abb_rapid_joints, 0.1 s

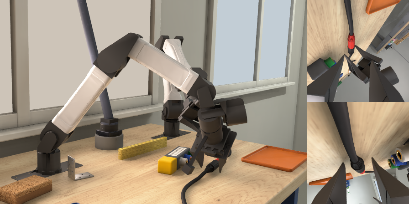R joints 32 37 84 46 50 -61, 403 6 16, -19 64 -75, -98 -17 10, 55. L joints 35 -27 156 -6 84 -65, 340 134 83, 63 -56 -54, 67 5 74, 55. Camera 893 -917 352, -60 79 -15, 79 61 3
T_ROB_R: MoveAbsJ [31.8,36.7,83.8,46.0,50.1,-61.2], vmax, fine, tool0;
T_ROB_R: g_MoveTo 54.9;
T_ROB_L: MoveAbsJ [34.7,-27.4,156.2,-6.0,84.4,-65.0], vmax, fine, tool0;
T_ROB_L: g_MoveTo 55.0;

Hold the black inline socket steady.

T_ROB_R: g_MoveTo 55.1;
